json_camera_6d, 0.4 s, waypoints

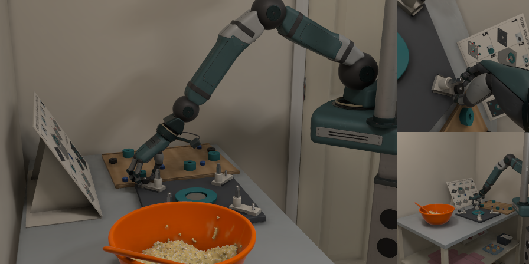R -155 135 1525, -16 85 50, -83 16 -53, 30, tips 14 24 124, 24 69 125, 6 70 125. Base. Camera 606, 0 -96 -28
{"arm": {"position": [-0.155, 0.135, 1.525], "rotation": [0.528, 0.505, -0.683, -0.834, 0.157, -0.528], "gripper": 0.030, "thumb": [0.014, 0.024, 0.124], "index": [0.024, 0.069, 0.125], "middle": [0.006, 0.070, 0.125]}, "base": [0.000, 0.000, 0.000]}

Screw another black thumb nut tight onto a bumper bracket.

{"arm": {"position": [-0.154, 0.136, 1.525], "rotation": [0.528, 0.505, -0.683, -0.834, 0.157, -0.529], "gripper": 0.011, "thumb": [0.016, 0.041, 0.120], "index": [0.023, 0.058, 0.123], "middle": [0.006, 0.059, 0.123]}, "base": [0.000, 0.000, 0.000]}
